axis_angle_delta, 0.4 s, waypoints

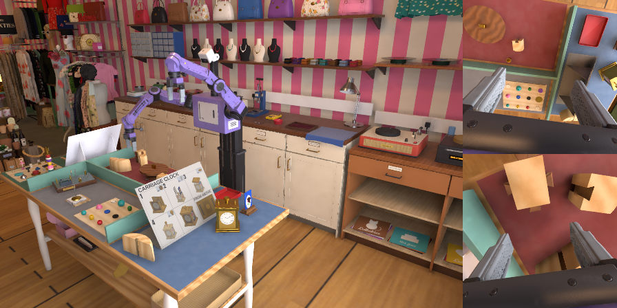R 529 -411 125, 0 0 -100, 11 99 0, 83. L 568 205 567, 0 0 -100, 0 100 0, 94. Base. Camera 1773 1727 934, -69 -63 -35, -67 74 -2

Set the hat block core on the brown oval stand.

right position: -6.1 0.3 0.8; rotation: -0.41 0.58 0.70 0.7; gripper: 9.4
left position: 0.0 0.0 0.0
base: 0.0 0.0 0.0
